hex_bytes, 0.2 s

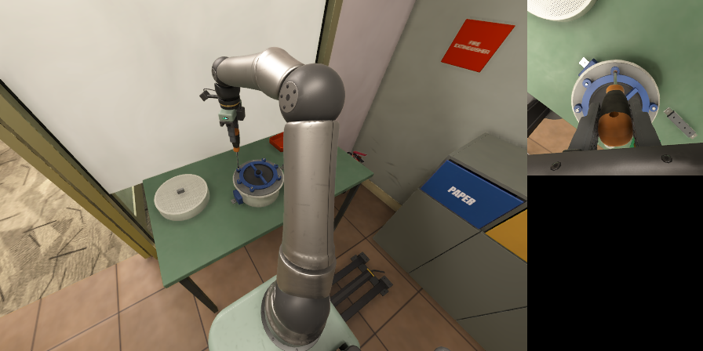R -109 426 603, 1 100 0, 19 -1 98, 31. Base. Camera 723, 0 73 68, 100 0 0

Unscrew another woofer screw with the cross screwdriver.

80181480C7FC80E239CEB800800800
